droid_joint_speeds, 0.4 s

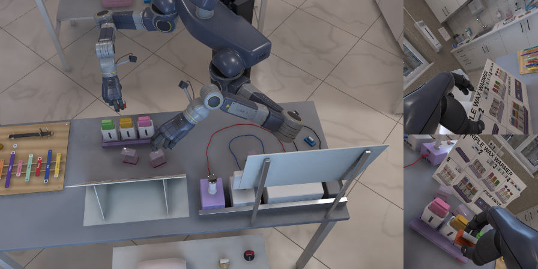R joints 45 75 -75 110 82 -72 -2, 426 -61 192, 0 0 -100, 44 90 0, 20, tips 15 27 124, 24 62 126, 5 63 125, -10 43 56, -22 41 51. L joints 94 92 -52 122 88 -71 37, 423 307 364, 31 -13 -94, -95 -5 -31, 62, tips 15 -8 124, 24 -85 126, 6 -85 125, -10 -40 66, -22 -39 60. Torso joints 559. Base. Camera 740 992 1520, -32 -46 -83, -82 58 -1

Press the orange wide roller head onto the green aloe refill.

[-0.38, 0.11, 0.06, -0.65, -0.02, 0.08, -0.13, 0.95, 0.000, 0.000, 0.000, 0.000, 0.000, 0.000, 0.000, 0.000, 0.000, 0.000, 0.000, 0.000, 0.000, 0.000, 0.000, 0.01, 0.00, 0.01, 0.01, 0.00, 0.00, 0.00, 0.35, 0.000, 0.000, 0.000, 0.000, 0.000, 0.000, 0.000, 0.000, 0.000, 0.000, 0.000, 0.000, 0.000, 0.000, 0.000, 0.000, 0.000, 0.000, 0.000]
